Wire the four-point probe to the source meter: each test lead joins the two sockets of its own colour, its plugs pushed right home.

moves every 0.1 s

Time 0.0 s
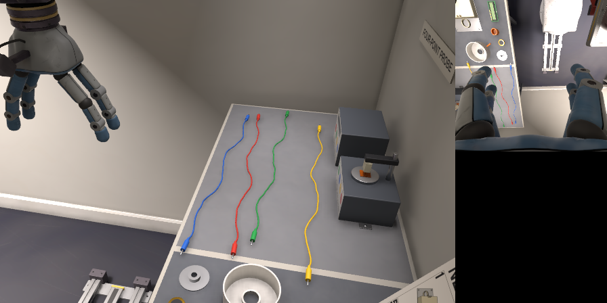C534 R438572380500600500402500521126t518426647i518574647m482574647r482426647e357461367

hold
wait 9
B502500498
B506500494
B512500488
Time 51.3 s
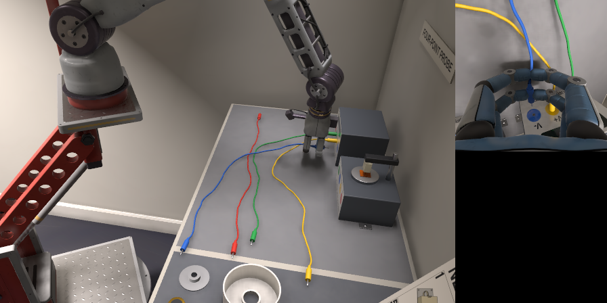C534 R566657490506596526525474593000t519493630i518506630m482509629r482488629e506520481

R507499500
R512498499
R512499499
R510499498
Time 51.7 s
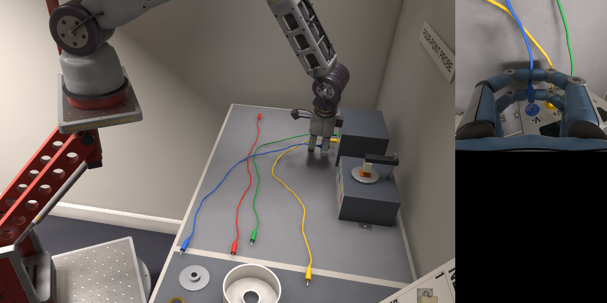C534 R570656489506596526525474593000t519493630i518506630m482509629r482488629e507522481

R509500498
R508500498
R507500498
R508500498
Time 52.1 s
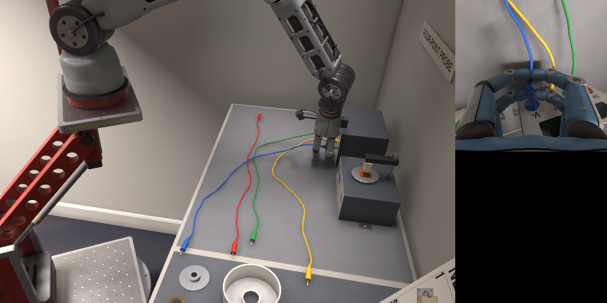C534 R573656489505596526525474593000t519493630i518506630m482509629r482488629e508524481

R509499498
R509499498
R510499498t499519485r500527481
R509499498
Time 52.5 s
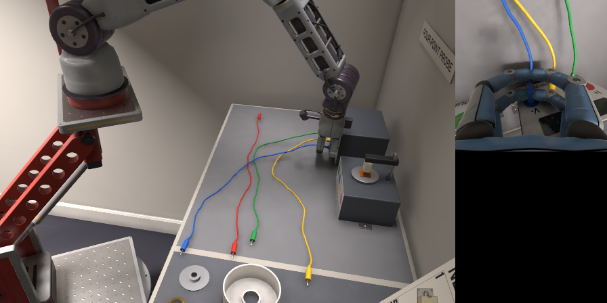C534 R575656488505596526525474593000t518493630i518506630m482509629r482488629e509526480

R507499498
hold
hold
R503499499
R499499500
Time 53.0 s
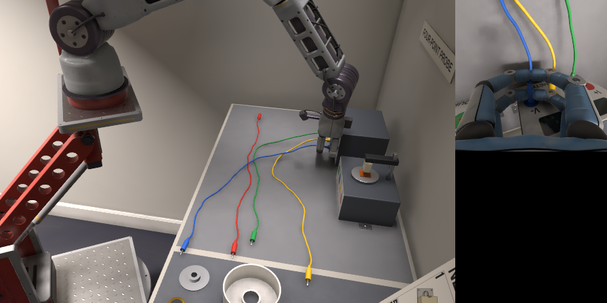C534 R575656488506596526525474593000t518494630i518505630m482509629r482488629e509526480

R499499500
R499499500500500500500
hold
hold
R502500499r500527480
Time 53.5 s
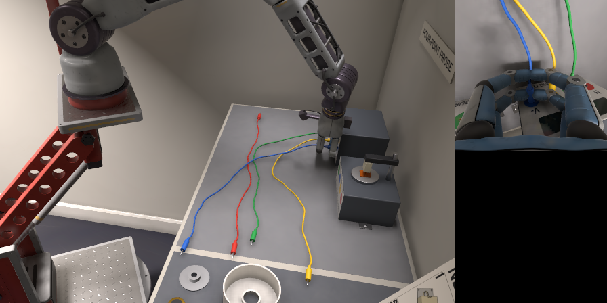C534 R575656488506596526525474593000t518494630i518505630m482509629r482488629e508526480

R505500499
hold
R505499499
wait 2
R503499499t500516487i500475480m500477483r500524483
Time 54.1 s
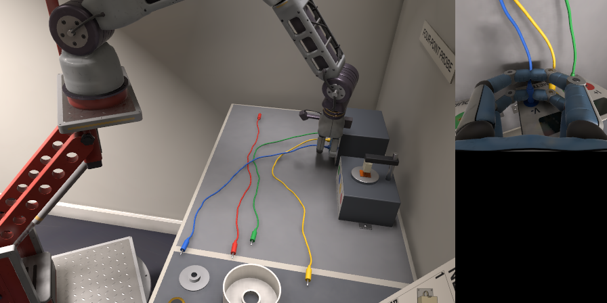C534 R575656488506596526525474593000t518494630i518505630m482509629r482488629e509526480

R501499499t500505494i500489491m500489492r500513492
Rt500491500i500508499m500505500r500497500
Rt500486501i500515501m500511502r500491502
R501500500t500486502i500517501m500512502r500490502
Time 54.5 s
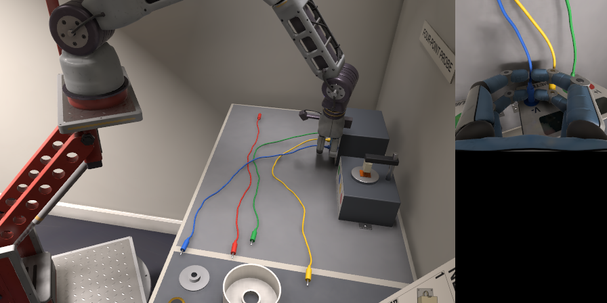C534 R575656488506596526525474593003t518489629i518508629m482512629r482487629e508526480

Rt500492501i500511502
Rt500498500i500504500m500504500r500497500
R499498500t500501500m500501500
R497488498m500499500r500501500
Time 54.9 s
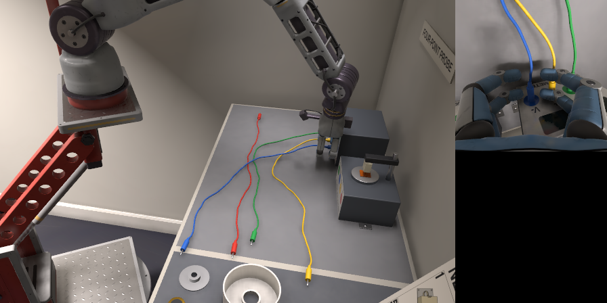C534 R576656488506596526525474593026t518478631i518521631m482522631r482479631e508526480

R494477497500498500500
R489472505497493500500
R485475516495488501500
R485481525493485501500
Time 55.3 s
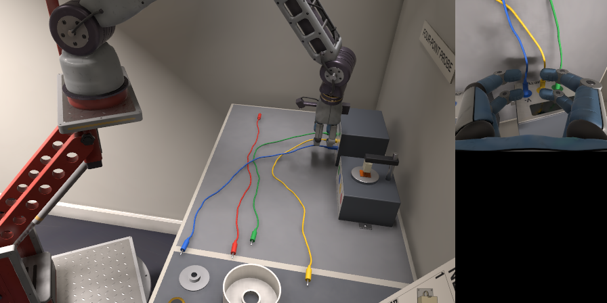C534 R571646491504597523516477596025t518479631i518521630m482521631r482480631e504516483

R486487527493483501500
R486491527494482500500
R486494525495481500500
R486496523496481500500
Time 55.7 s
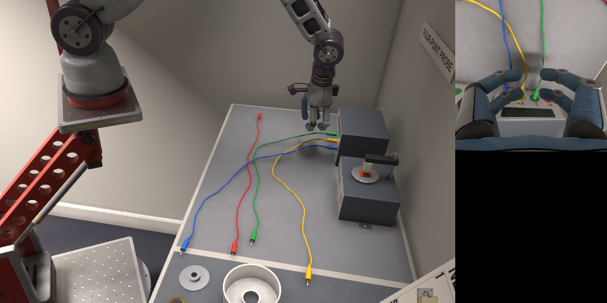C534 R565641501499599514490486599025t518479631i518521630m482521631r482480631e501510493

R486498522497481500500
R486499521497482499500
R486500520498482499500
R486500520498481500500
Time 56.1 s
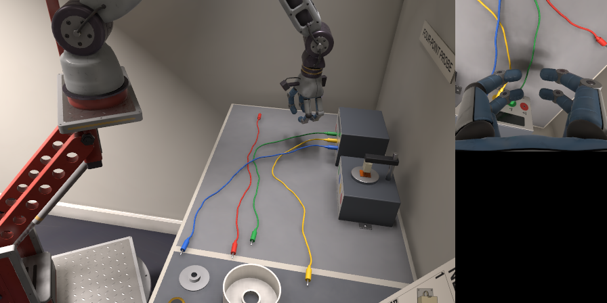C534 R559641509497600509467490594025t518479631i518521630m482521631r482480631e499507500

R486500519498481500500
R487500520498481499500
R486500519499481499500
R486500519499481499500
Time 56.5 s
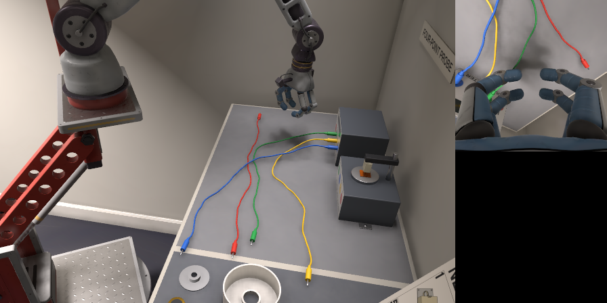C534 R554641517496600506442493581025t518479631i518521630m482521631r482480631e497505506

R485500519499481499500
R485500521499481499500
R484502522499481499500
R482503524499481498500
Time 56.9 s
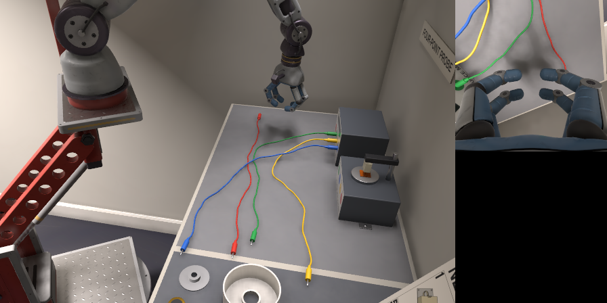C534 R546641527496600503419496559025t518479631i518521630m482521631r482480631e494502513

R480505526499482498500
R478507530499482499500
R476510532499482499500
R477517531500483498500
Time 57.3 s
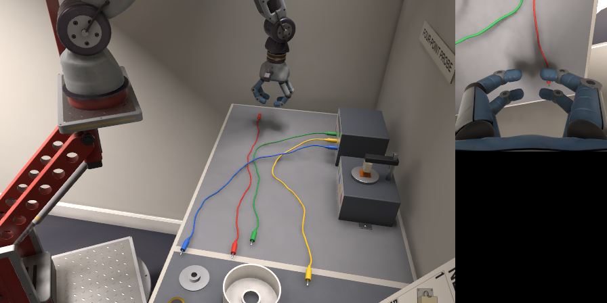C534 R537644539498600500406499535025t518479631i518521630m482521631r482480631e490501522

R480523526500486499500
R487525517500491499500
R493523509500496500500
R498517503
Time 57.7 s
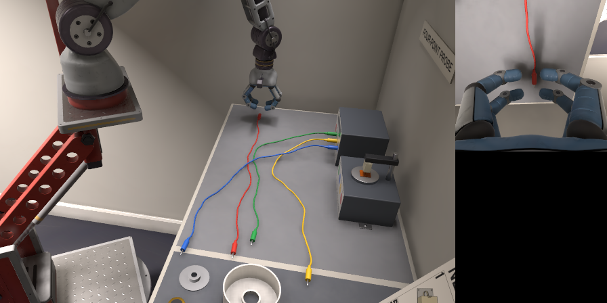C534 R531654547500600500402500521025t518479631i518521630m482521631r482480631e491507529

R499511501500499500500
R500506500
R500504500
hold
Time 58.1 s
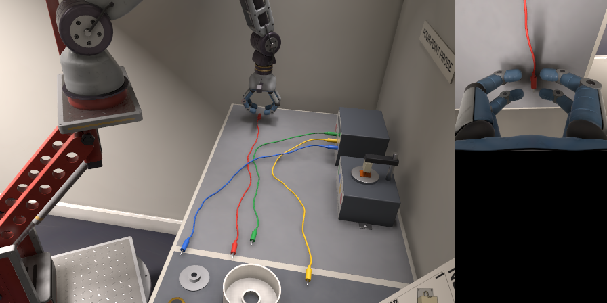C534 R531657547500600500402500520025t518479631i518521630m482521631r482480631e493509530

hold
hold
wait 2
R498509500
R496518501
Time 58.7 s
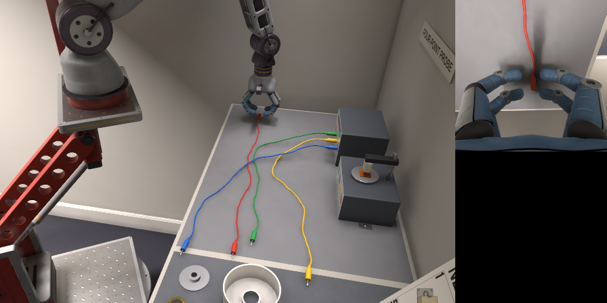C534 R530659547500600500402500520025t518479631i518521630m482521631r482480631e493510530

R497521502500499500500
R498517501
R500513500
R499510500
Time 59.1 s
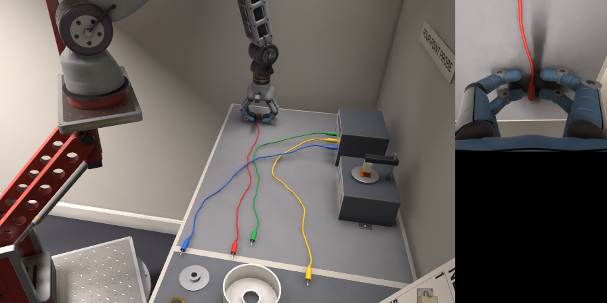C534 R529666548500600500402500519025t518479631i518521630m482521631r482480631e496516532

R500505500
R500502500
hold
Rr500499500
Rt500501500i500499500m500498500r500501500
Rt500504500i500495500m500495500r500505500
hold
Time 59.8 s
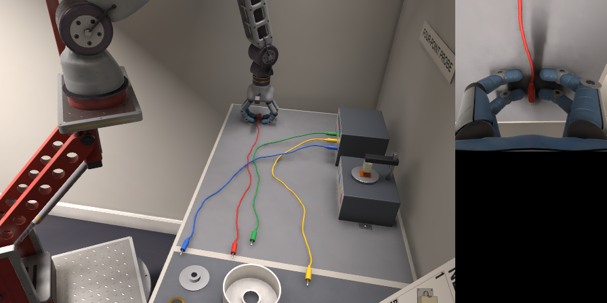C534 R530667548500600500402500519023t518481630i518520630m482519630r482481630e497517533

Rt500504500i500495500m500495500r500505500
Rt500503500i500495500m500495500r500505500
Ri500495500m500495500r500504500
Rt500503500i500495500m500496500r500504500
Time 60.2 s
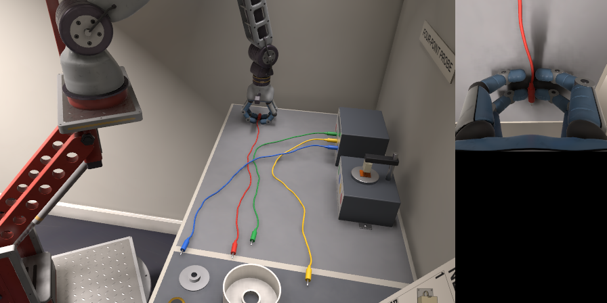C534 R530667548500600500402500519012t518485630i518514630m482513630r482487630e497517533

Rt500503500i500495500m500500501r500500501
Rt500504500i500495500m500501500
Rt500504500i500495500r500499500
Rt500504500i500495500
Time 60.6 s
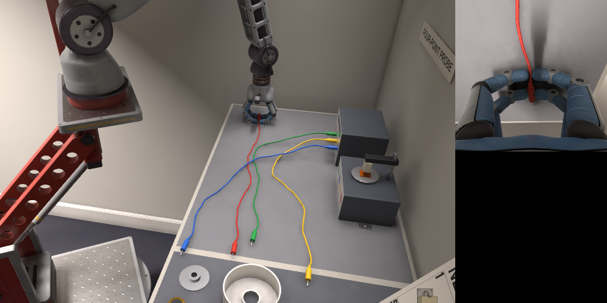C534 R530667548500600500402500519002t518490630i518508630m482513630r482487630e497517533

Rt500504500i500495500
Rt500504500i500495500
Rt500504500i500495500
Rt500503497i500493496m500494497r500506497
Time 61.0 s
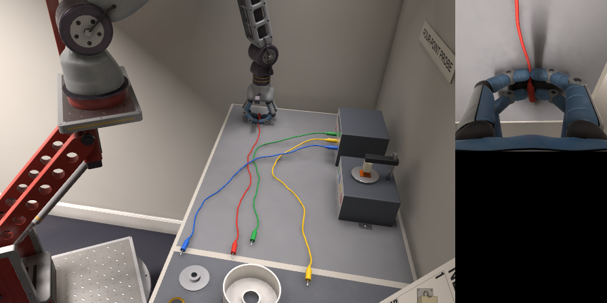C534 R529667548500600500402500519000t518491631i518507631m482513630r482486630e496517533

Rt500511492i500482487m500483490r500518490
Rt500518485i500473477m500474481r500526481
Rt500519485i500472475m500474480r500527479
Ri500472476r500526480
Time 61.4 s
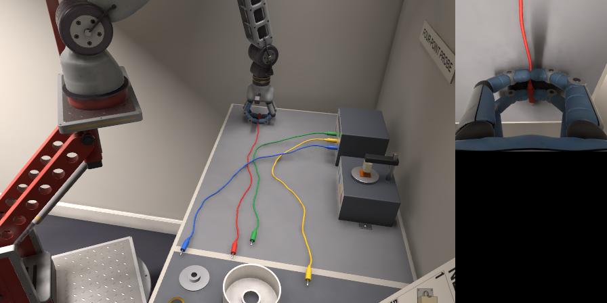C534 R529667548500600500402500519000t518493630i518506630m482510629r482489629e497517533

hold
hold
R500490499
R500479499500502500500
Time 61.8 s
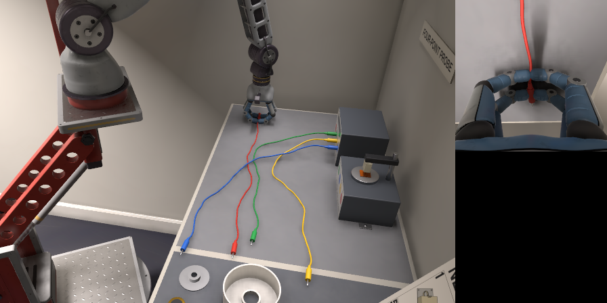C534 R529667548500600500402500519000t518493630i518506630m482510628r482489629e496516532

R503471498500506500500
R506469497500510500500
R508469495500515500500
R509473494500518500500
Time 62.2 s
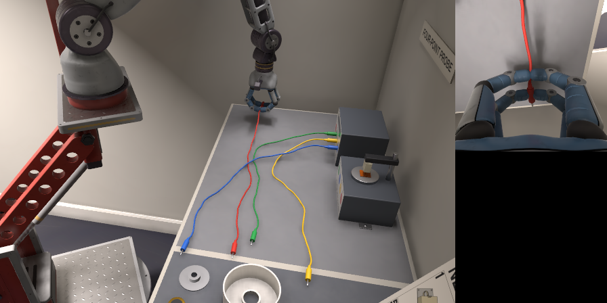C534 R531653546500600500406500533000t518493630i518506630m482510628r482489629e491506529

R510476493500518500500
R510476493500518500500
R510478493500519500500
R511481492500519499500
